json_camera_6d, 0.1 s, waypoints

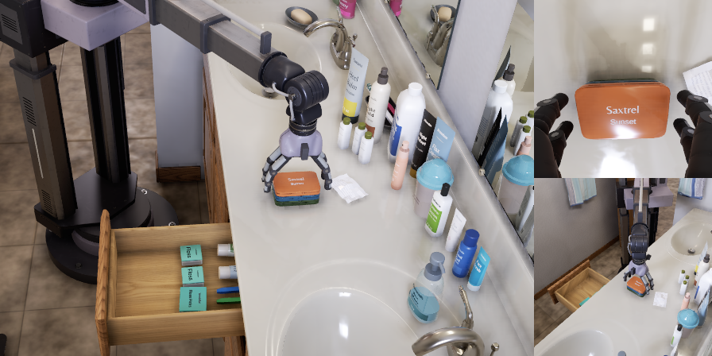R 68 7 1643, -6 76 65, 99 -4 14, 123, tips 18 -70 147, 18 70 147, -18 70 147, -18 -70 147. Camera 1921, 5 -76 -65
{"arm": {"position": [0.068, 0.007, 1.643], "rotation": [-0.136, -0.647, 0.751, 0.989, -0.044, 0.141], "gripper": 0.123, "thumb": [0.018, -0.070, 0.147], "index": [0.018, 0.070, 0.147], "middle": [-0.018, 0.070, 0.147], "ring": [-0.018, -0.070, 0.147]}}

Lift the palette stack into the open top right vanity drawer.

{"arm": {"position": [0.066, 0.028, 1.661], "rotation": [-0.131, -0.649, 0.750, 0.990, -0.042, 0.136], "gripper": 0.124, "thumb": [0.018, -0.071, 0.147], "index": [0.018, 0.069, 0.147], "middle": [-0.018, 0.069, 0.147], "ring": [-0.018, -0.070, 0.147]}}
